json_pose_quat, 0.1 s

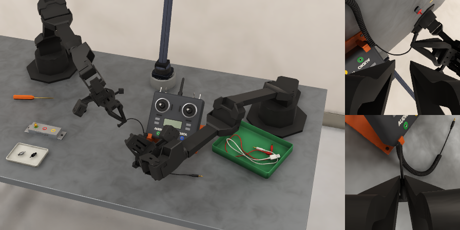R 386 16 119, -3 51 -86, 70 62 35, 4. L 463 112 129, -75 -62 -26, 25 -62 75, 17. Camera 1545 668 1233, -71 -29 -64, -36 93 -2
{"right": {"position": [0.386, 0.016, 0.119], "rotation": [0.114, -0.363, -0.893, -0.240], "gripper": 0.004}, "left": {"position": [0.463, 0.112, 0.129], "rotation": [0.432, 0.789, -0.075, -0.431], "gripper": 0.017}}

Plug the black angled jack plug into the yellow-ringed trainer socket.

{"right": {"position": [0.386, 0.029, 0.122], "rotation": [0.123, -0.303, -0.909, -0.261], "gripper": 0.000}, "left": {"rotation": [0.432, 0.789, -0.076, -0.431]}}
